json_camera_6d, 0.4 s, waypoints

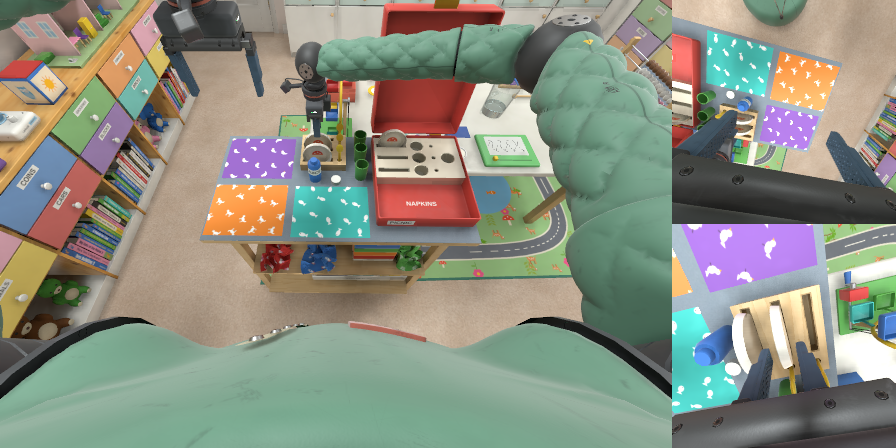R -60 -307 833, 0 48 88, 1 -88 48, 30. L -201 -250 470, 0 49 87, -100 0 0, 110. Base. Head 0 60. Camera 1452, 0 -49 -87
{"right": {"position": [-0.060, -0.307, 0.833], "rotation": [-1.000, -0.011, 0.003, 0.011, -0.875, 0.484], "gripper": 0.030}, "left": {"position": [-0.201, -0.250, 0.470], "rotation": [0.001, 0.874, -0.486, -1.000, 0.000, -0.001], "gripper": 0.110}, "base": [0.000, 0.000, 0.000], "head": [0.000, 1.051]}

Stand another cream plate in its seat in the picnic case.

{"right": {"position": [-0.061, -0.289, 0.867], "rotation": [-1.000, -0.011, 0.004, 0.012, -0.874, 0.487], "gripper": 0.030}, "left": {"position": [-0.201, -0.250, 0.471], "rotation": [0.001, 0.874, -0.486, -1.000, 0.000, -0.002], "gripper": 0.110}, "base": [0.000, 0.000, 0.000], "head": [0.000, 1.051]}
